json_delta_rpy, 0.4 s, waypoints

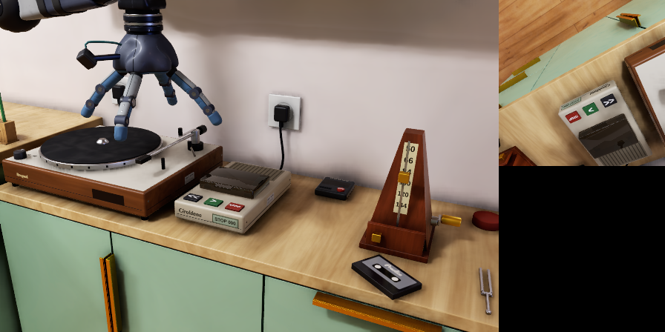R 285 19 236, 0 0 -100, -26 97 0, 150, tips 0 -113 127, 114 0 129, 0 114 129, -114 0 129. Base. Camera 760 -599 460, -40 84 -36, 90 43 1

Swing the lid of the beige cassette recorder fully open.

{"arm": {"position": {"x": -0.7, "y": -0.1, "z": -0.1}, "rotation": {"roll": 0.0, "pitch": 0.1, "yaw": 0.0}, "thumb": {"thumb_x": 0.0, "thumb_y": 0.3, "thumb_z": 0.4}, "index": {"index_x": -0.3, "index_y": 0.0, "index_z": 0.2}, "middle": {"middle_x": 0.0, "middle_y": -0.2, "middle_z": 0.2}, "ring": {"ring_x": 0.3, "ring_y": 0.0, "ring_z": 0.2}}, "base": {"forward": 72.2, "left": 23.4, "turn_left": 0.1}}
